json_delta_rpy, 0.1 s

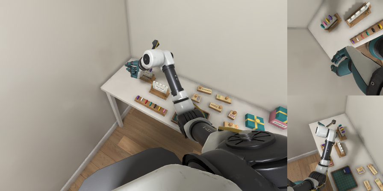R 611 -155 269, 71 66 -25, 3 -39 -92, 7, tips 16 36 123, 23 58 124, 6 59 124, -10 40 64, -21 39 58. Head -22 54. Camera 61 -31 756, 55 -22 -81, -37 -93 0

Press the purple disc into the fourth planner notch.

{"arm": {"position": {"x": 2.7, "y": -6.6, "z": -8.6}, "rotation": {"roll": 5.7, "pitch": 3.0, "yaw": -6.4}, "grip": 0.17}}
